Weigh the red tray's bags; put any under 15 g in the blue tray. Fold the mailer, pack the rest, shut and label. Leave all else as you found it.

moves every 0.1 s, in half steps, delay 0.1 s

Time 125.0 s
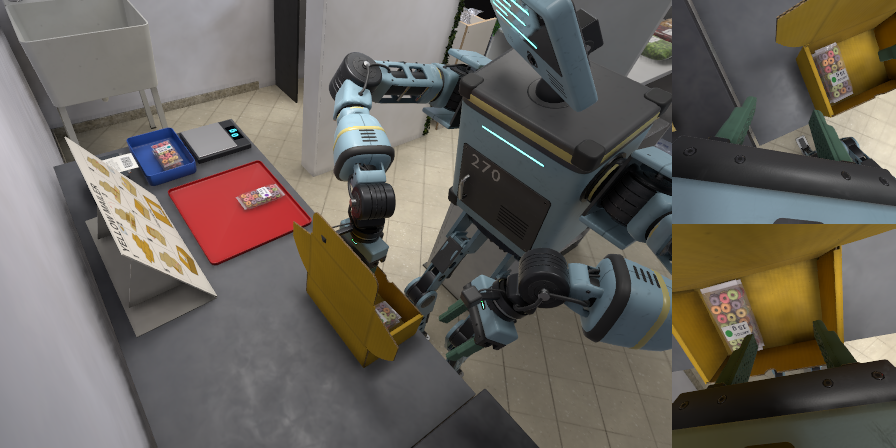C546 R527691402494600495442500581068e520612480 L570672347457590500500500600065e667619324

R426502607496500507500e473490613
R425504605e481498611
R423510606502500499500e487508603
R423512604503500497503e493512597
R423514604505500495500e498518592
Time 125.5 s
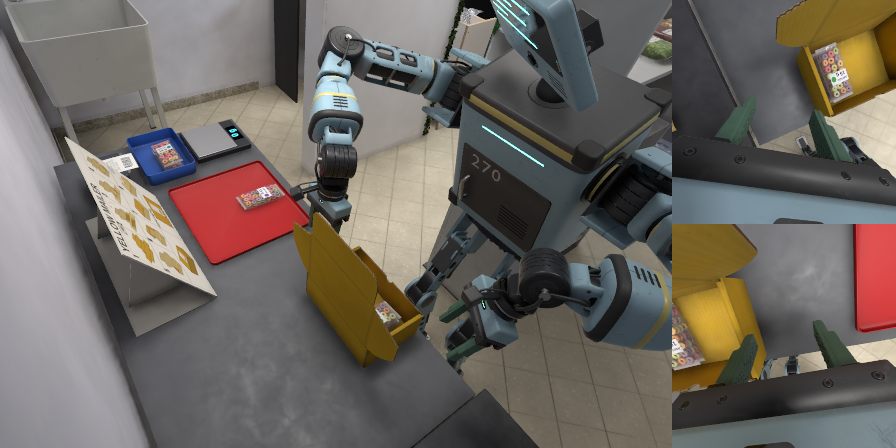C546 R508693428490599493442500581068e515611504 L570672347457590500500500600065e667619324

R423516606505500495500e502520584
R423516606505500495500e506520575
R423516604505502496500e510516566
R423516604505502496500e511524561
R425516604505500495503e508536554
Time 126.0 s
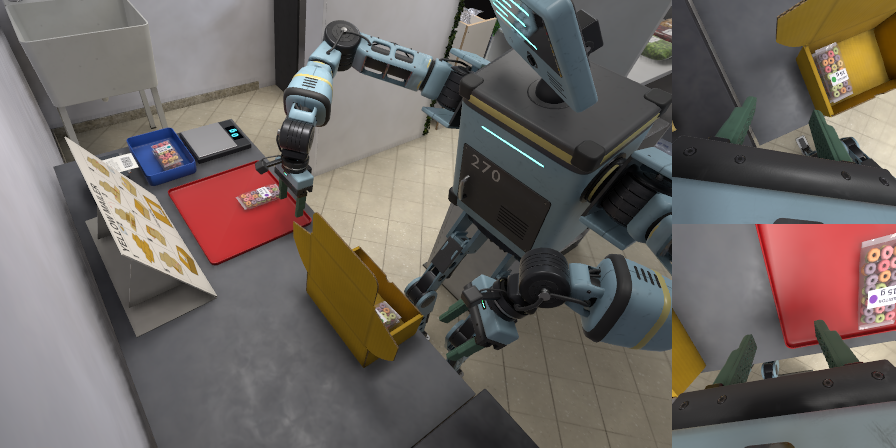C546 R485697458495600496442500582071e516618529 L570672347457590500500500600065e667619324

R427516603505500495500
R427512597505500496500
R444510575503500497500
R462510552
R480504524502500499500
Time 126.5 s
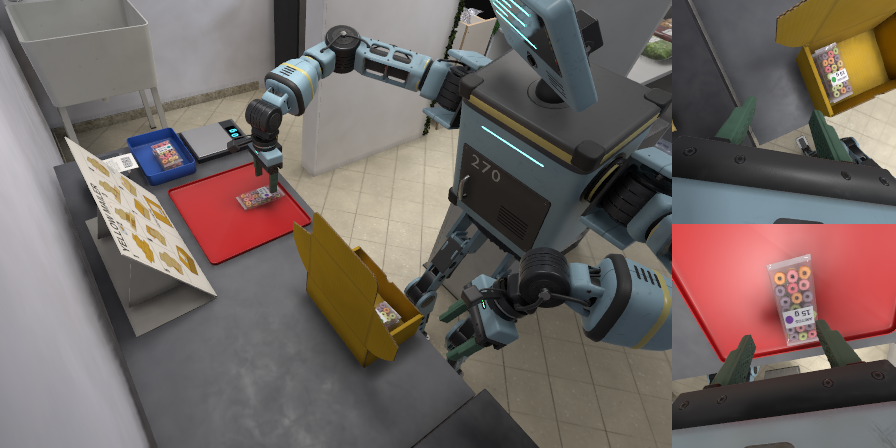C546 R468700482500600499442501581074e518624537 L570672347457590500500500600065e667620324

R494500508
hold
hold
R499522498
R498544499e494510487
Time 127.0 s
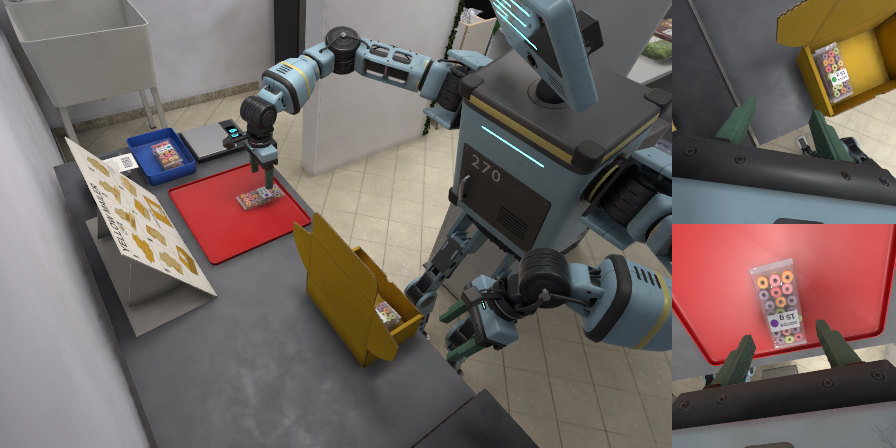C546 R466701484500600500442500581074e518625537 L570672346457590500500500600065e667620324

R498558499
R499560496500502500500
R499554496
R499540498
R500522500
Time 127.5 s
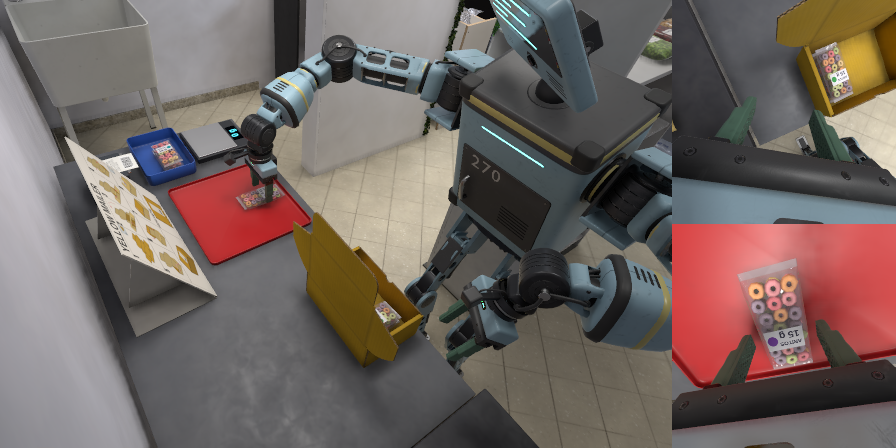C546 R466716483500600500443500582074e516630532 L570672347457590500500500600065e667620324

R500508500498500501462
hold
R502500499500500500500
hold
R500496500
